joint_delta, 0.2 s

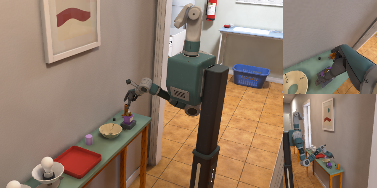R joints 10 15 -28 116 -11 -83 79, 523 -75 957, 29 32 -90, 77 -64 2, 70, tips 15 -11 123, 15 104 124, 6 43 75, -10 40 66, -21 39 60. Torso joints 825. Base. Camera -619 1263 1787, 56 -73 -40, -78 -62 4

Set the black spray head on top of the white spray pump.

R527485499470499483494483t500512501i500484501m500500500r500500500l500500500
